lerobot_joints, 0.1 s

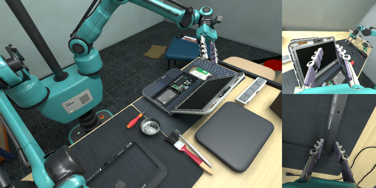R joints -3 63 114 0 90 92, 749 -143 25, 0 0 -100, 100 1 0, 36. L joints 49 50 118 71 97 124, 624 499 238, 62 -71 -33, -47 -68 57, 45. Torso joints 162. Camera 876 -50 620, -58 40 -71, 65 75 -11
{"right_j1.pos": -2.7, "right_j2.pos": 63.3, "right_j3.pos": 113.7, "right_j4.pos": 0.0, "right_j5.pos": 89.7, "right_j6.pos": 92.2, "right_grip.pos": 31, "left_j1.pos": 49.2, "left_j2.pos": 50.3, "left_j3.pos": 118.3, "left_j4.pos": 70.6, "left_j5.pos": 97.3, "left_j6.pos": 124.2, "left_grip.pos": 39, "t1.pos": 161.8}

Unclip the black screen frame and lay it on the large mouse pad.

{"right_j1.pos": -2.8, "right_j2.pos": 63.4, "right_j3.pos": 113.7, "right_j4.pos": -0.1, "right_j5.pos": 89.8, "right_j6.pos": 92.2, "right_grip.pos": 41, "left_j1.pos": 49.2, "left_j2.pos": 50.3, "left_j3.pos": 118.3, "left_j4.pos": 70.6, "left_j5.pos": 97.3, "left_j6.pos": 124.2, "left_grip.pos": 39, "t1.pos": 161.8}
